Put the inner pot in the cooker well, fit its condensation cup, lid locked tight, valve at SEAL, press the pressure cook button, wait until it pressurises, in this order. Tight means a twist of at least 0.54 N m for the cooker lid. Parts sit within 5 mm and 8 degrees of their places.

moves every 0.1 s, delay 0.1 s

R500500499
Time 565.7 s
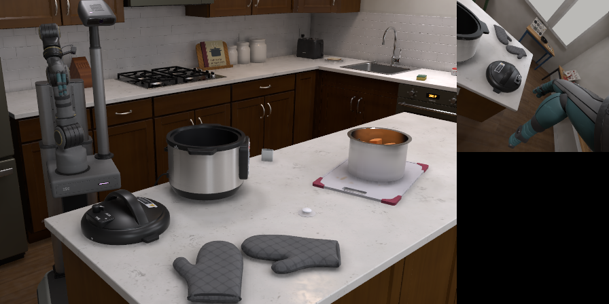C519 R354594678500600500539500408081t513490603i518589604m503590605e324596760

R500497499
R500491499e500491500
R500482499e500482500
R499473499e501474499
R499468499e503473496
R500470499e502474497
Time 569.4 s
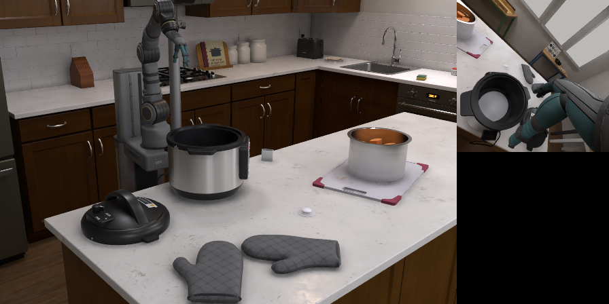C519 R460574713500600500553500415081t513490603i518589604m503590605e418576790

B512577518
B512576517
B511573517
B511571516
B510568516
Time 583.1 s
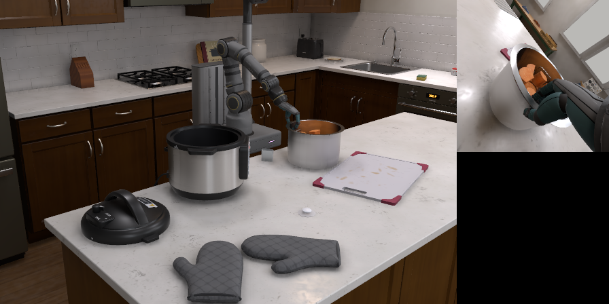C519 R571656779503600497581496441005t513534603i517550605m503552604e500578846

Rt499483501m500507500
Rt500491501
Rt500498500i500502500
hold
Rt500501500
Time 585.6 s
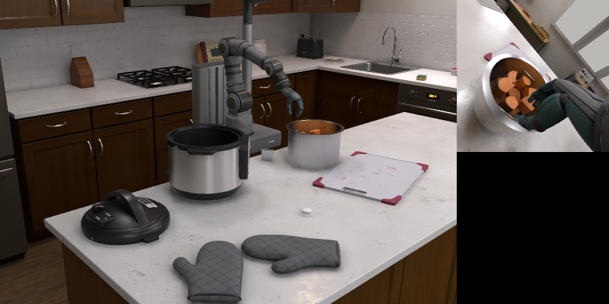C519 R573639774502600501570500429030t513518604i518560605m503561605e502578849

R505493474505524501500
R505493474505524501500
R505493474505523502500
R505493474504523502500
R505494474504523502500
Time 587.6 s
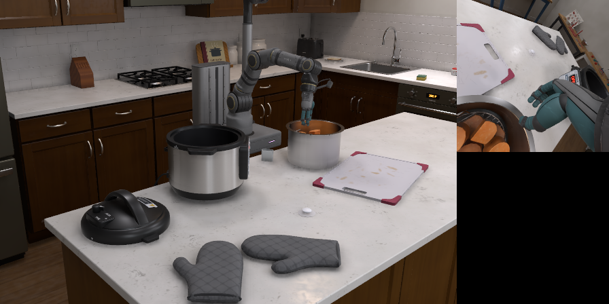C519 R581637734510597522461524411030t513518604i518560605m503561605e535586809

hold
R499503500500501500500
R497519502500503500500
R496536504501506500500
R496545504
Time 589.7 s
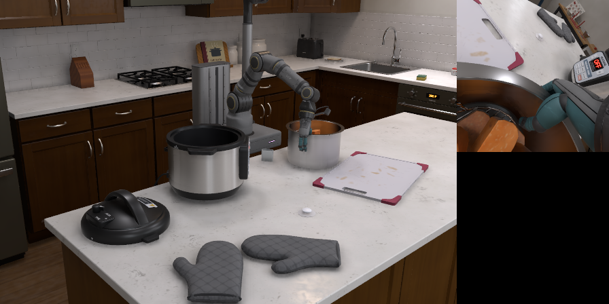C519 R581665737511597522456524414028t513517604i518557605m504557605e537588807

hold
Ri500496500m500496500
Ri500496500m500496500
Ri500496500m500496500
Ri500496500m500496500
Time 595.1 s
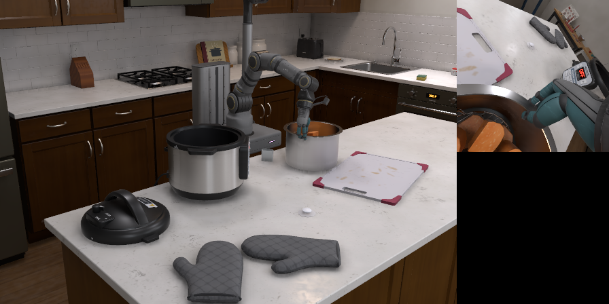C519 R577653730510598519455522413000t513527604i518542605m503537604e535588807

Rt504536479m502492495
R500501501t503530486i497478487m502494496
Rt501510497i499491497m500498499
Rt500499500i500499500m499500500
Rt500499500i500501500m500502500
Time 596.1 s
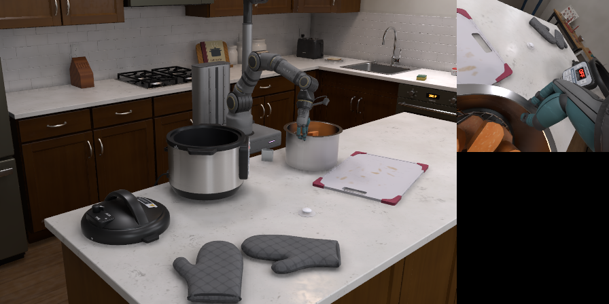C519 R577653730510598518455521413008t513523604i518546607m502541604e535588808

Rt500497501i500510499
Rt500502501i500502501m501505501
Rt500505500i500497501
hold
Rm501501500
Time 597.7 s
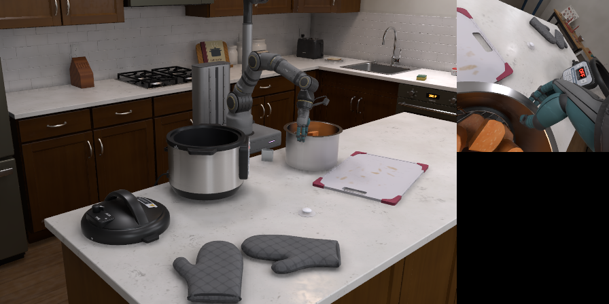C519 R577653730510598518455521413024t513521604i518558605m504558605e535587808

R501516500496500503500
R501522500494499503500
R501522500495500503500
R500520500496500502500
R500518501497500502500
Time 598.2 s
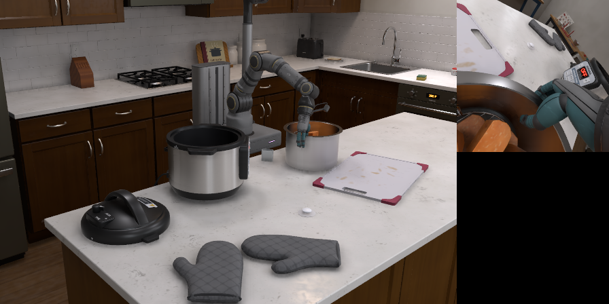C519 R577660730506599513455514412024t513521604i518558605m504558605e537588808

R500518501
R501516501498500501500
R500511501
R500505500
hold
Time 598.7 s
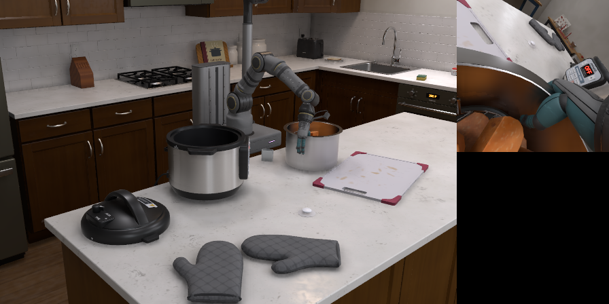C519 R578667731505599509455511411024t513521604i518558605m504558605e539589808

hold
Rt500502500i500498500m500497500
Rt500505500i500496500m500495500
Rm500495500
Rt500504500i500496500m500495500
Rt500504500i500496500m500495500
Rt500504500i500496500m500495500
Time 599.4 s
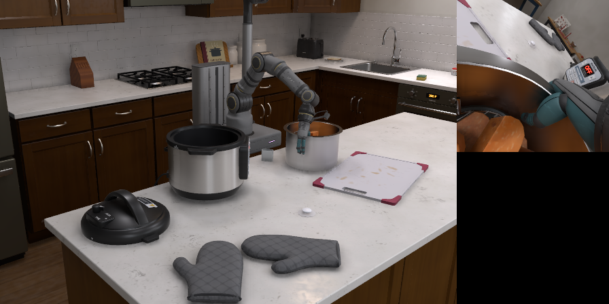C519 R578667731505599509455510411015t513525604i518554605m504553605e539589808

Rt500504500i500496500m500495500
Rt500502500i500496500m500495500
Rt500499500i500495500m500495500
Rt500498500i500495500m500495500
Ri500495500
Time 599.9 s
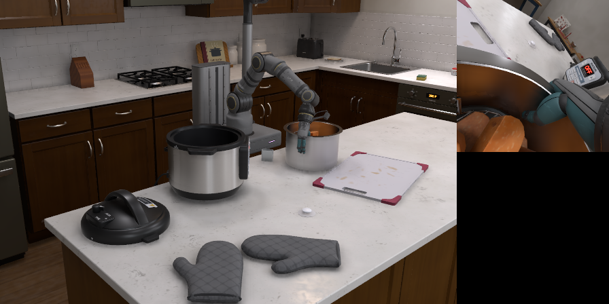C519 R578667731505599509455510411006t513529605i518548605m504546606e539589808

Rt500501500m500499500
Rt501513496i499494497m500497498
Rt503527488i498486492m501492495
Rt505537478i498479486m501488492
hold
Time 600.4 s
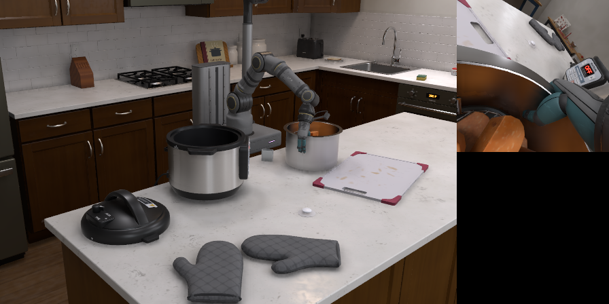C519 R578667731505599509455510411000t513531604i518542604m504542605e539589808

Rm500488493
hold
hold
R499495500501500499500
R500490500502500498500
R500485501503500497500
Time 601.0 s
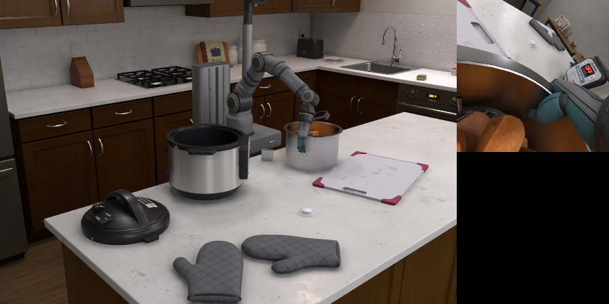C519 R578667731505599510455511411000t513532603i517541604m503541605e539589808

R500481501503500496500
R499479500504500496500
R499479500505500495500t505533480i498478486m501486490
R499478499506500495500t505531481i498476485m502483489
R499473499507500494500t504529483i498473484m502481488
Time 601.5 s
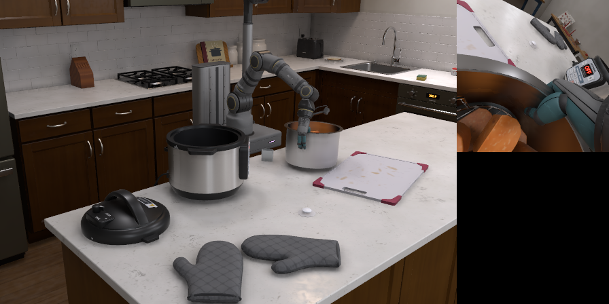C519 R578662732508599514456516412000t513536602i518546605m503546607e537588809

R499474499508500494500
R499475499507500494500t503531481i498475485
R498477499507500494500t504532480i498475485m502483490
R498477500507500495500
R498477500507500495500
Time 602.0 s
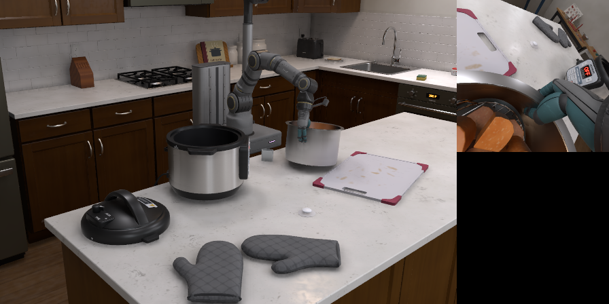C519 R578654732514597520457524413000t514535603i518547606m502547607e535587808

R498477500506500495500
R498476499507500494500
R498476500
R498480501
R497486501507500495500
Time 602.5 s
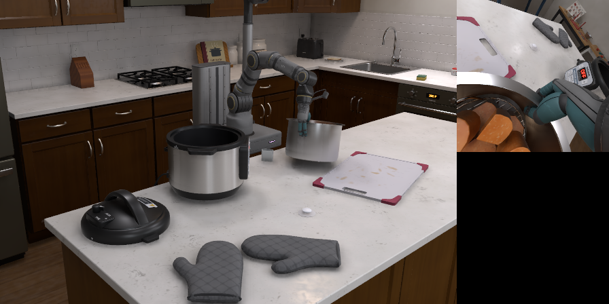C519 R579647731516596522458527413002t515536602i518550607m503551608e534586808

R497490501
hold
hold
hold
hold
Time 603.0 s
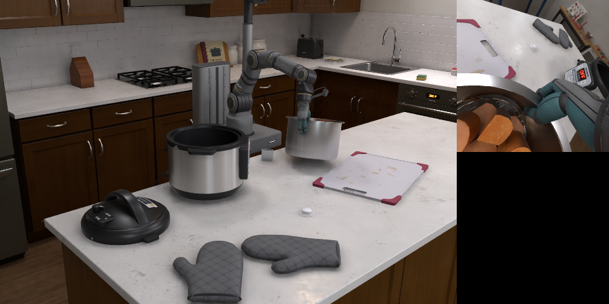C519 R579646731517596523459528413002t515536602i518550607m503551608e533586809

hold
hold
hold
hold
hold
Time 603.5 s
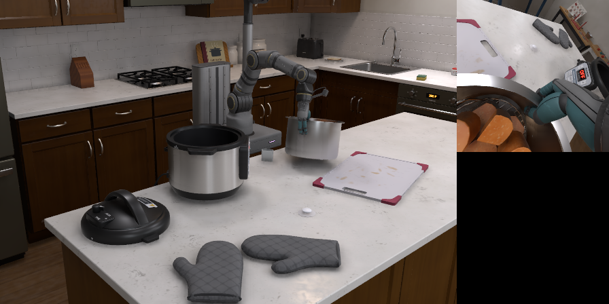C519 R579646731517596523459528413002t515536602i518550607m503551608e533586809

hold
hold
hold
hold
hold
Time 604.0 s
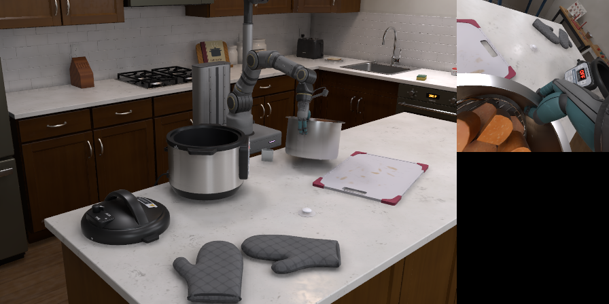C519 R579646731517596523459528413002t515536602i518550607m503551608e533586809

hold
hold
hold
hold
hold
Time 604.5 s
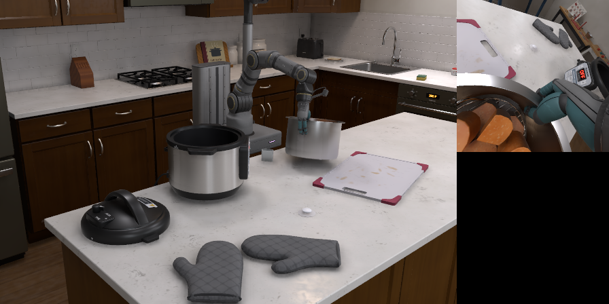C519 R579646731517596523459528413002t515536602i518550607m503551608e533586809

hold
hold
hold
hold
hold
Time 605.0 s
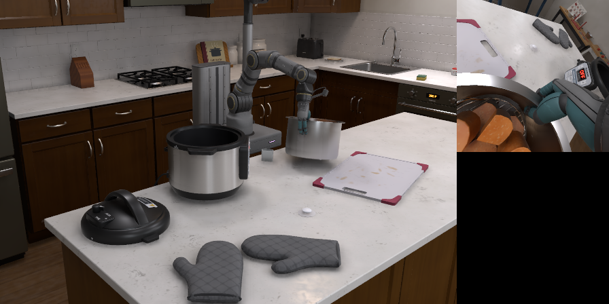C519 R579646731517596523459528413002t515536602i518550607m503551608e533586809

hold
hold
hold
hold
hold
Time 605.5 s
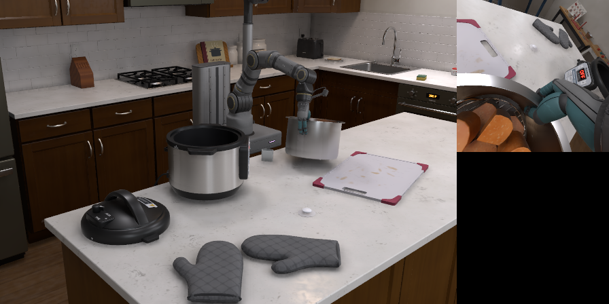C519 R579646731517596523459528413002t515536602i518550607m503551608e533586809

hold
hold
hold
hold
hold
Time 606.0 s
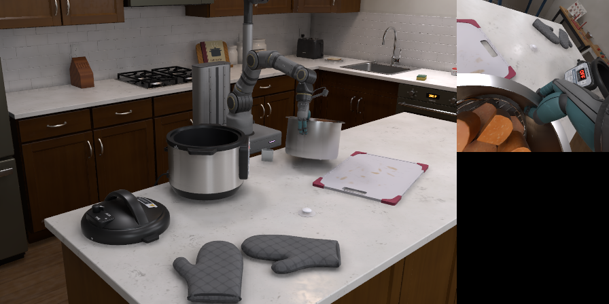C519 R579646731517596523459528413002t515536602i518550607m503551608e533586809

hold
hold
hold
hold
hold
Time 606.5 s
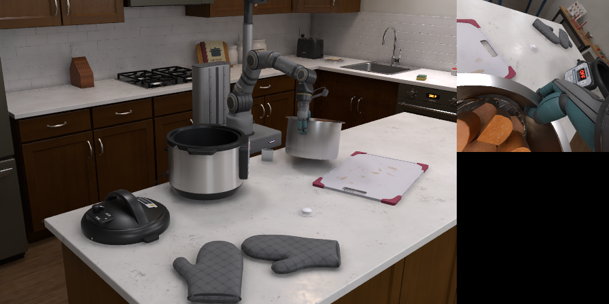C519 R579646731517596523459528413002t515536602i518550607m503551608e533586809

hold
hold
hold
hold
hold
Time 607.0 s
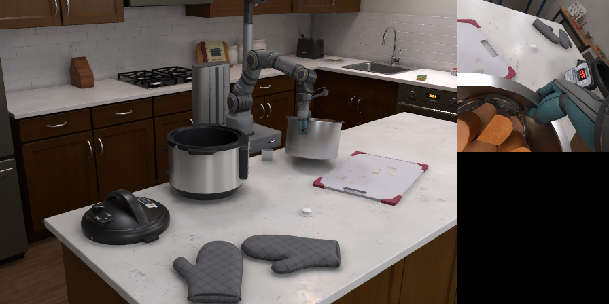C519 R579646731517596523459528413002t515536602i518550607m503551608e533586809

hold
hold
hold
hold
hold
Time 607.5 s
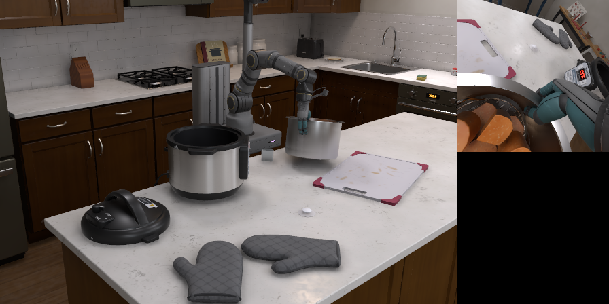C519 R579646731517596523459528413002t515536602i518550607m503551608e533586809

hold
hold
hold
hold
hold
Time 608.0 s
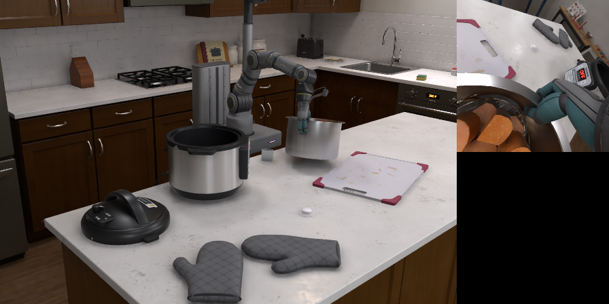C519 R579646731517596523459528413002t515536602i518550607m503551608e533586809

hold
hold
hold
hold
hold
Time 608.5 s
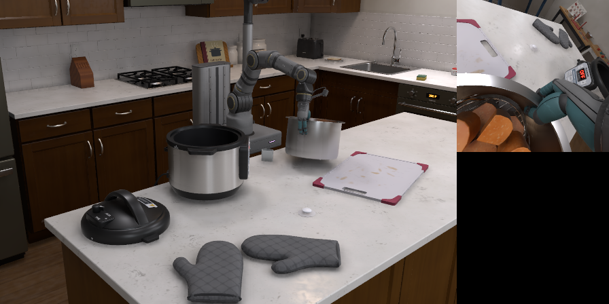C519 R579646731517596523459528413002t515536602i518550607m503551608e533586809

hold
hold
hold
hold
hold
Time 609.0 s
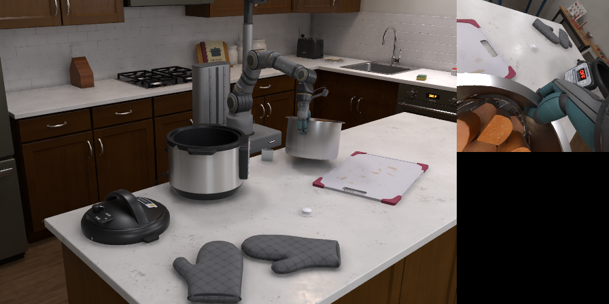C519 R579646731517596523459528413002t515536602i518550607m503551608e533586809

hold
hold
hold
hold
hold
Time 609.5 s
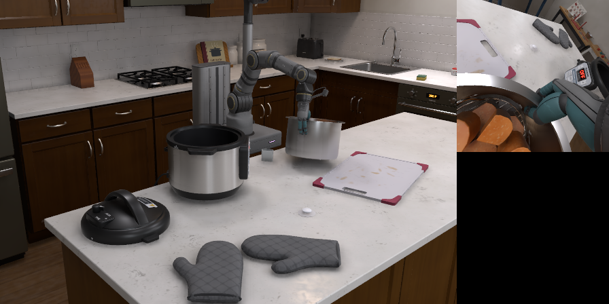C519 R579646731517596523459528413002t515536602i518550607m503551608e533586809

hold
hold
hold
hold
hold
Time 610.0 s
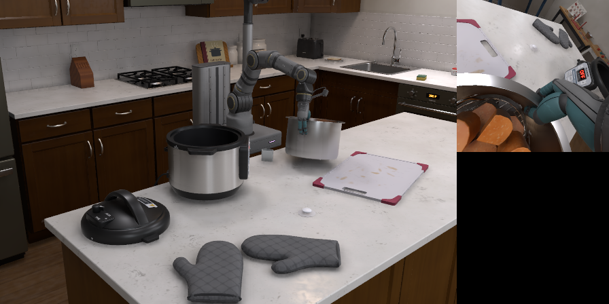C519 R579646731517596523459528413002t515536602i518550607m503551608e533586809

hold
hold
hold
hold
hold
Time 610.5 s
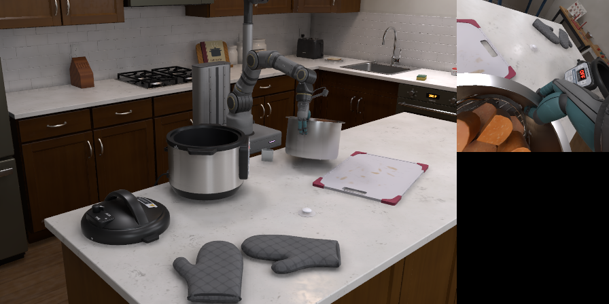C519 R579646731517596523459528413002t515536602i518550607m503551608e533586809

hold
hold
hold
hold
hold
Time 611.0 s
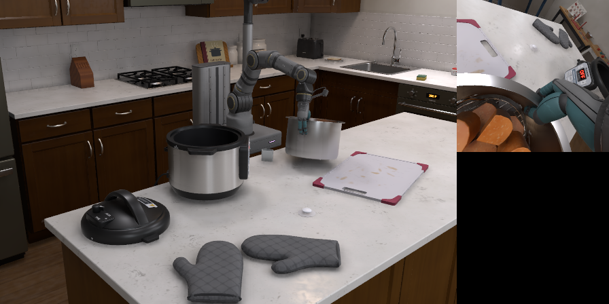C519 R579646731517596523459528413002t515536602i518550607m503551608e533586809

hold
hold
hold
hold
hold
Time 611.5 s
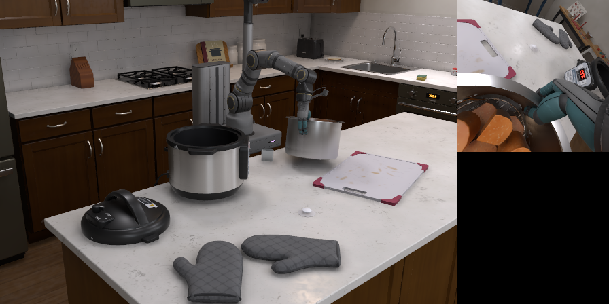C519 R579646731517596523459528413002t515536602i518550607m503551608e533586809

hold
hold
hold
hold
hold
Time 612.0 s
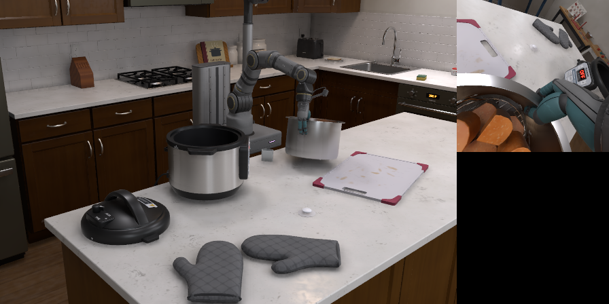C519 R579646731517596523459528413002t515536602i518550607m503551608e533586809

hold
hold
hold
hold
hold
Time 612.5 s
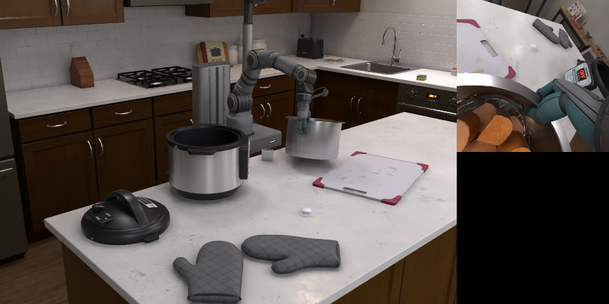C519 R579646731517596523459528413002t515536602i518550607m503551608e533586809

hold
hold
hold
hold
hold
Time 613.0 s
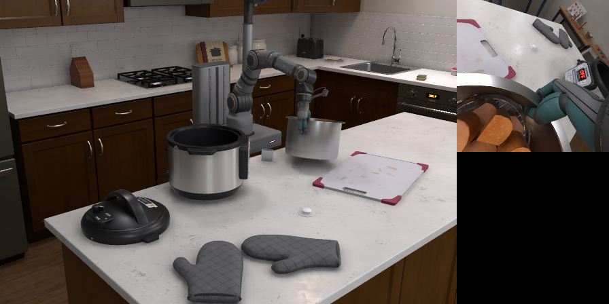C519 R579646731517596523459528413002t515536602i518550607m503551608e533586809

hold
hold
hold
hold
hold
